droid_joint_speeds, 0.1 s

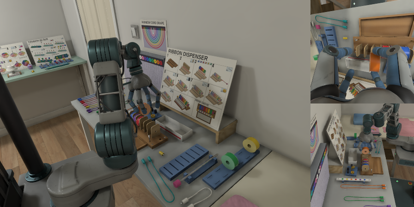R joints 4 -75 21 90 60 79 -44, 427 241 158, 6 -30 -95, 56 80 -21, 83, tips 0 -50 157, 51 0 157, 0 52 157, -48 0 157. Torso joints 497. Base. Camera 157 -544 605, 33 82 -46, 91 -41 -9

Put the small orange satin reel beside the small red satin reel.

[0.18, -0.21, 0.14, -0.05, -0.25, -0.06, 0.27, 0.50, 0.000, 0.000, 0.000, 0.000, 0.000, 0.000, 0.000, 0.000, 0.000, 0.000, 0.000, 0.000, 0.001, 0.000, 0.000, 0.00]
